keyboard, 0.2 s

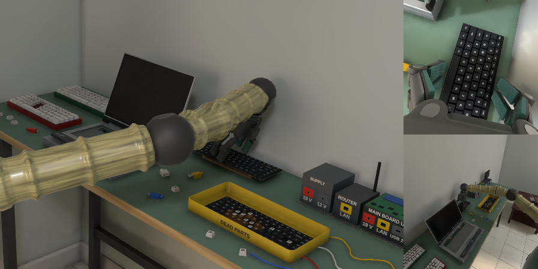R 134 739 1759, -30 91 28, 69 1 72, 103. Camera 779, 3 37 93, 100 -7 0

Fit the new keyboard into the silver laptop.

> d1 q1
